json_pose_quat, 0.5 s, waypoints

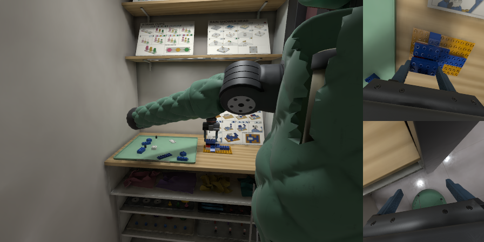R 423 -61 24, 34 0 -94, 0 -100 0, 110. L 660 430 75, 0 0 -100, 16 -99 0, 62. Base. Camera -505 241 472, 92 31 -22, 32 -95 0
{"right": {"position": [0.423, -0.061, 0.024], "rotation": [0.001, 0.985, 0.000, 0.174], "gripper": 0.110}, "left": {"position": [0.660, 0.430, 0.075], "rotation": [0.000, 0.997, 0.081, -0.001], "gripper": 0.062}, "base": [0.000, 0.000, 0.000]}

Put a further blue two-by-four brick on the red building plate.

{"left": {"position": [0.664, 0.429, 0.056], "rotation": [0.002, 0.997, 0.081, -0.004], "gripper": 0.052}}
